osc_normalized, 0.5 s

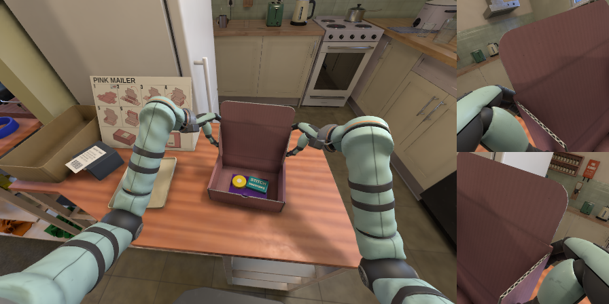R 548 -98 983, 9 49 -87, 97 16 18, 52, tips 12 7 104, 18 72 105, 4 72 106. L 561 105 984, 2 -50 -87, -94 29 -19, 53, tips 12 -7 105, 18 -72 105, 3 -72 105. Base. Head 9 38. Camera 157 13 1346, 68 12 -73, 15 -99 -2

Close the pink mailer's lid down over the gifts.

[0.027, -0.005, 0.104, 0.142, -0.068, 0.049, -0.29, 0.000, -0.009, 0.005, 0.000, 0.000, 0.000, 0.000, 0.000, 0.000, 0.026, 0.000, 0.104, -0.152, -0.056, -0.040, -0.27, 0.000, 0.000, 0.000, 0.000, 0.000, 0.000, 0.000, 0.000, 0.000, 0.000, 0.000, 0.000, 0.000, 0.000]
